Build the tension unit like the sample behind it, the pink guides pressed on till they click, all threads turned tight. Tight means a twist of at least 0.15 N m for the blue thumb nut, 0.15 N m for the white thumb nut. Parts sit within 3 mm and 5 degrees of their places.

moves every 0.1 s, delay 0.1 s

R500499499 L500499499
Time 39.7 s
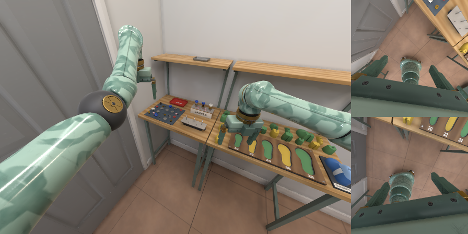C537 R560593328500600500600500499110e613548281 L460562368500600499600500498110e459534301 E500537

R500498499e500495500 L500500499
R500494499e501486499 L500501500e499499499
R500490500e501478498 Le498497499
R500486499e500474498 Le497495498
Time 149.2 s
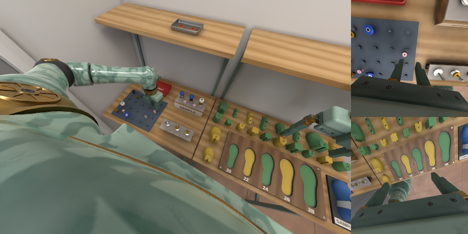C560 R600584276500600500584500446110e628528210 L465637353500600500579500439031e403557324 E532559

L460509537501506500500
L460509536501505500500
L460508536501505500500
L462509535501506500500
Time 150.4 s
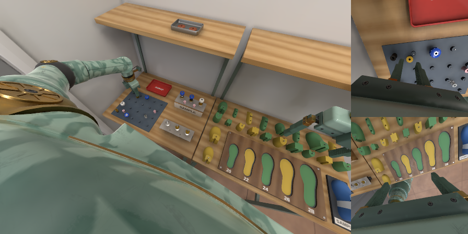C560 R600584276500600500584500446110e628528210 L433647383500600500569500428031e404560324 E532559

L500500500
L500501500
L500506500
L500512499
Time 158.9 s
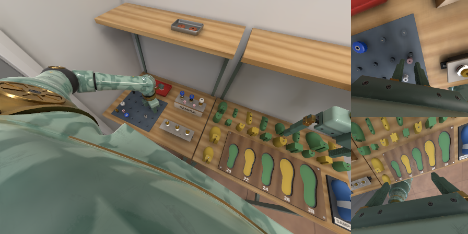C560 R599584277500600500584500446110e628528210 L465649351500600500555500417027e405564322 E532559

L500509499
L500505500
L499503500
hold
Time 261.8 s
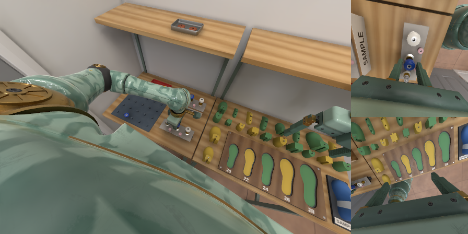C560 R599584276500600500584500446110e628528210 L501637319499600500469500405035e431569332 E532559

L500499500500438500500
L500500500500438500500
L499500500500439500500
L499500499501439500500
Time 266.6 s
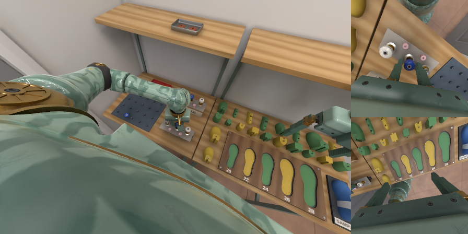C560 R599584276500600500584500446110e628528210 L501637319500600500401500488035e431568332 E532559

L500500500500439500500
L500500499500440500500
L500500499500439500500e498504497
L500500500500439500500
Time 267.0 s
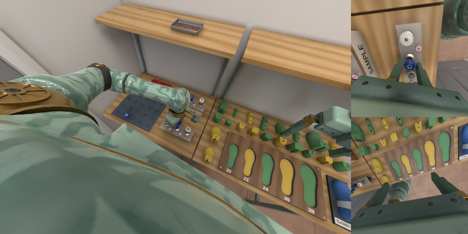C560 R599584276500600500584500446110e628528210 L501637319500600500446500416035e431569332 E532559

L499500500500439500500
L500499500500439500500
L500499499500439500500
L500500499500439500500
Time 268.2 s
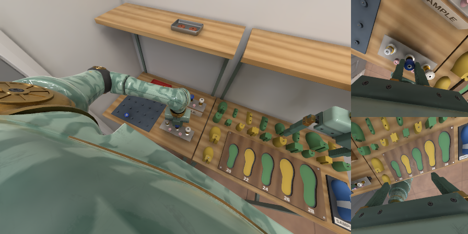C560 R600584277500600500584500446110e628528210 L501637319500600500596500473027e431570331 E532559

L499500499500561500490
L499500499500561500500
L499500499500561501500e500501500
L499500500500561501500
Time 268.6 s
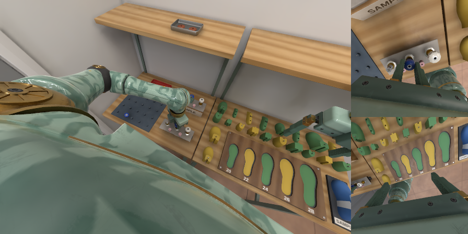C560 R599585277500600500584500446110e627528210 L501637319500600500540500408026e431570332 E532559

L499500500500562501500
L499500500500562501500
L499500500500561501500
L499500500500561501500
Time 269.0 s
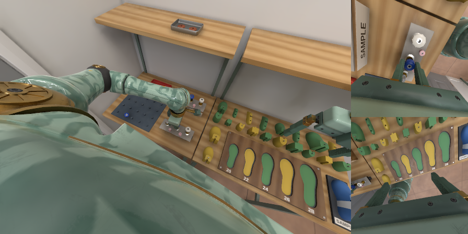C560 R599584277500600500584500446110e627528210 L501637319500600500444500417026e431569332 E532559

L499500500500561501500
L499500500500561501500
L499500500500561501500
L499500500500561501500
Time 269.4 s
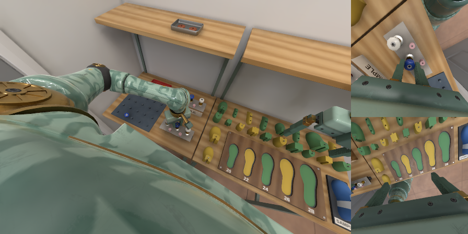C560 R599584276500600500584500446110e628528210 L501637319500600500400500490026e431568332 E532559

L499500500500561501500
L500500500500561501500
L500500500501561501500
L500500500501561500500
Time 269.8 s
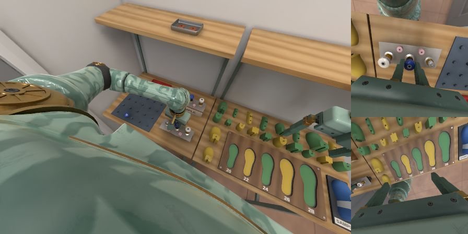C560 R599584276500600500584500446110e628528210 L501637319500600500422500563026e431568333 E532559

L500500500500562500500
L500500500500490500500
hold
hold
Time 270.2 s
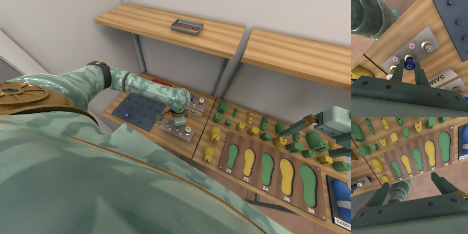C560 R599584276500600500584500446110e628528210 L501637319500600500453500588026e431567333 E532559

hold
hold
L500500500500516500500
L500500500500530500500
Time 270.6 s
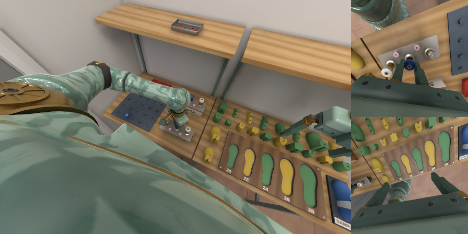C560 R599584277500600500584500446110e628528210 L501637319500600500450500586026e432567333 E532559

L500500499500525500500
hold
L500499500500502500504
L500499500500501500500
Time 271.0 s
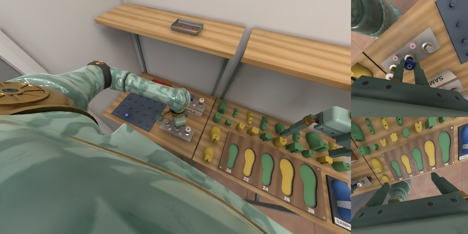C560 R599584276500600500584500446110e628528210 L501637319500600500475500597025e432567333 E532559

hold
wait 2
L500499500500509500500
L500499499500517500500
L500499499500514500500
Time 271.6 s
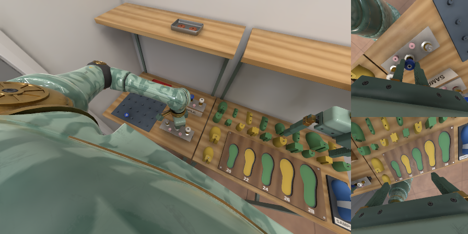C560 R599584276500600500584500446110e628528210 L501637319499600500486500599025e432567333 E532559

hold
hold
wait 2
L500499500500501500510
hold
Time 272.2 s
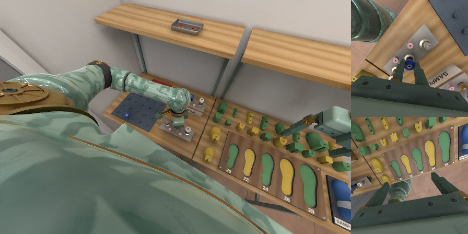C560 R599584276500600500584500446110e628528210 L501637319499600500491500600025e432567333 E532559

hold
L499500499
hold
hold
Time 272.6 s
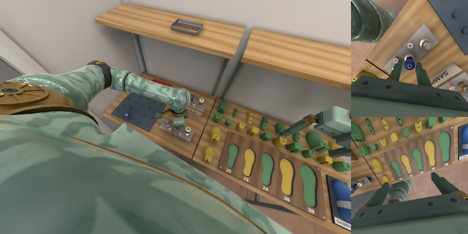C560 R599584276500600500584500446110e628528210 L501637319499600500492500600035e432567333 E532559

L500500500
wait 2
L500489500500499500500
L497480501501495500503
L483478505503480503500
L466484510505464505500
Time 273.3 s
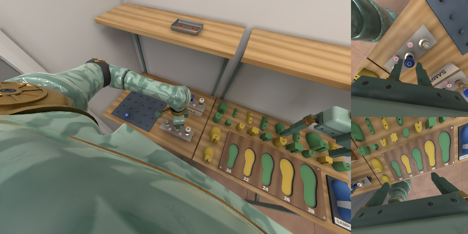C560 R599584276500600500584500446110e627528210 L501633319500600500489500599038e431565334 E532559

L454496513507455506500
L448507515509452505500
L446513516511451505500
L446514516512451504500
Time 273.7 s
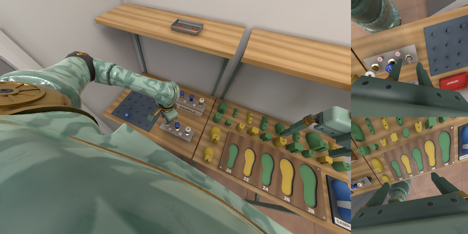C560 R600584276500600500584500446110e628528210 L484631324490599507436488576038e420559333 E532559

L446514516514452503500
L445513516515453502500
L446513516516454501500
L446513516518454500500
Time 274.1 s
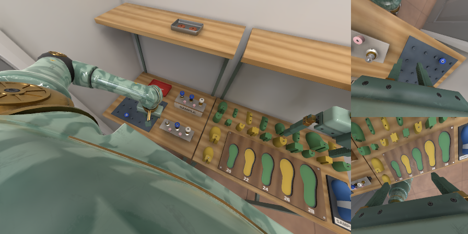C560 R599584276500600500584500446110e628528210 L458637332477596516403476504038e403554325 E532559

L447513516520454499500
L448513516520456498500
L453512515519461497500
L460511512517467497500
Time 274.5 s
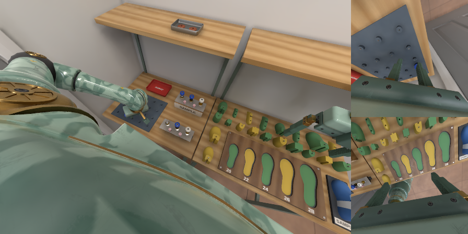C560 R599584276500600500584500446110e628528210 L438642338467592523418484446038e396552321 E532559

L472509509513477498500
L482507506508486499500
L492504502
L498501500501498500500
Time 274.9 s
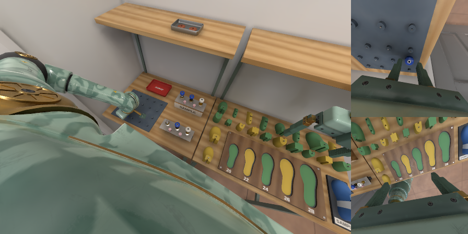C560 R600584276500600500584500446110e628528210 L426646342461588527442499418038e393550318 E532559

hold
hold
L498505502
L496510505
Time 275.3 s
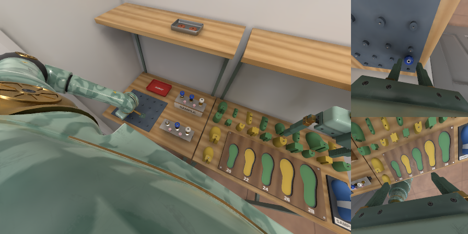C560 R599584276500600500584500446110e628528210 L425647343460588527444500417038e393551318 E532559

L495513505
L495511504
L495508502
L497505501
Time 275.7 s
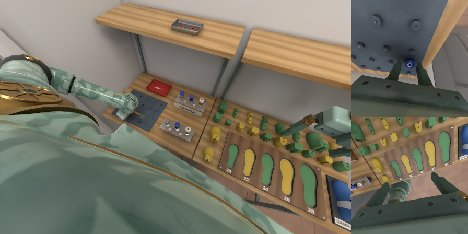C560 R599584276500600500584500446110e628528210 L423652345460588527444500417038e394553318 E532559

hold
hold
L500500500500501500482
hold
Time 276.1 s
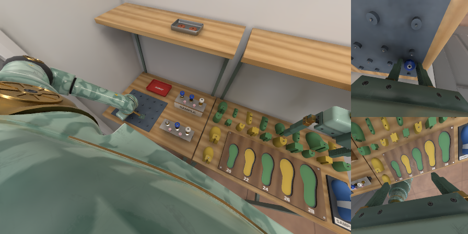C560 R599584276500600500584500446110e628528210 L422653345460588527444500417038e394553318 E532559

L500500499500500500500
L500500499500500500492
hold
hold
L504492499500497497500
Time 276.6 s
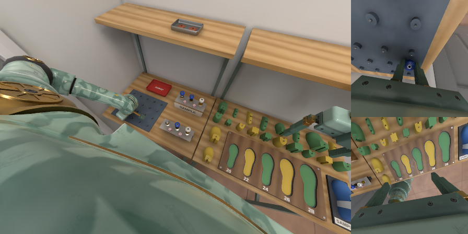C560 R599584276500600500584500446110e628528210 L422653345460588527443500418025e394553318 E532559

L511485497501493495500
L524482493501488492500
L537484489501484489500
L547486486501481487500
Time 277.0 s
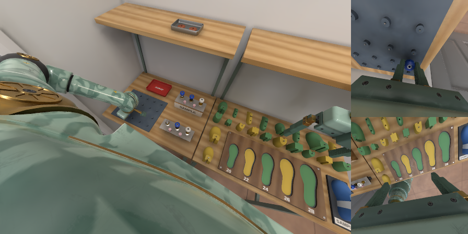C560 R600584276500600500584500446110e628528210 L427648343464590525451505413025e394551318 E532559

L550486486500479487500
L551486485499479487500
L551486485499479487500e517507512
L551486485498478488500
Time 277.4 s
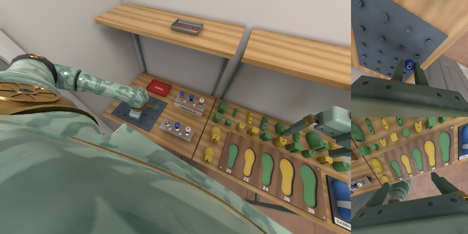C560 R599584276500600500584500446110e628528210 L448642337476596516480511403025e398554321 E532559

L551486485497478488500
L551486485497478489500
L550487486496478489500
L545489487496481491500
